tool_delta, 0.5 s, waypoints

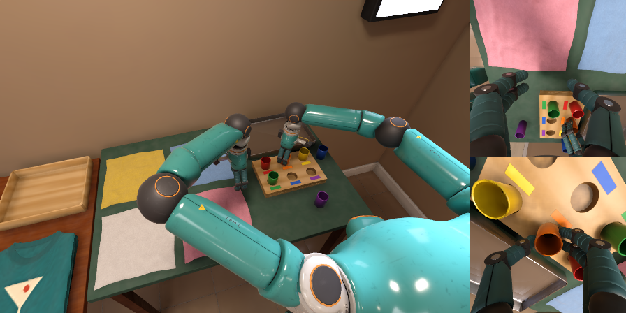R 201 776 676, 0 100 1, -48 1 -88, 32, tips 0 -25 145, 12 25 147, -12 24 146. L -2 687 507, -2 100 1, -26 -1 97, 61, tips 0 40 146, 12 -38 147, -12 -39 147. Base. Camera 1685, -1 75 66, 100 1 0

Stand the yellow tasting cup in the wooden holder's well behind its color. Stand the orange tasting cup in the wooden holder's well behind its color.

R500500502500500500512t500493500i500507500m500507500 L500500500500500500501t500499500i500500500m500499500 B500500500
